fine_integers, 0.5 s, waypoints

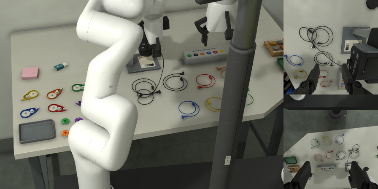R 378 -103 322, 0 0 -100, 0 100 0, 89. L 590 76 159, 4 -7 -100, 99 11 3, 54. Camera -845 284 1191, 75 -8 -66, -11 -99 -1
37779,-10330,32157,5,31414,-10,8899,58971,7612,15920,20502,22769,-359,5407

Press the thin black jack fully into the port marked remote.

37766,-10321,32163,2,31406,-12,8900,53533,7035,18848,20503,22762,-349,8900
